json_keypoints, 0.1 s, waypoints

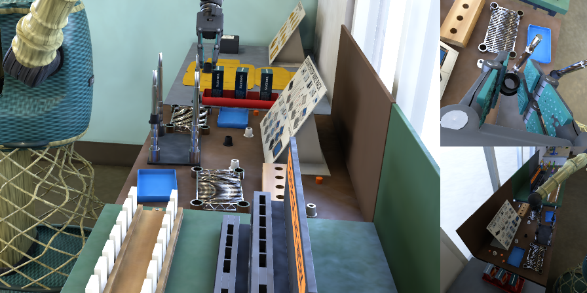R 618 -241 307, 3 -65 -76, -100 -4 0, 24. Base. Camera 747 -2013 753, -4 93 -38, 100 6 5
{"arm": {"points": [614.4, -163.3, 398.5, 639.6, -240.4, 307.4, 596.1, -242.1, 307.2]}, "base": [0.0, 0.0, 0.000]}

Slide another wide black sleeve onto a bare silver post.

{"arm": {"points": [595.4, -197.7, 433.8, 617.3, -275.2, 342.8, 579.5, -276.6, 342.8]}, "base": [-0.1, 0.0, 0.000]}
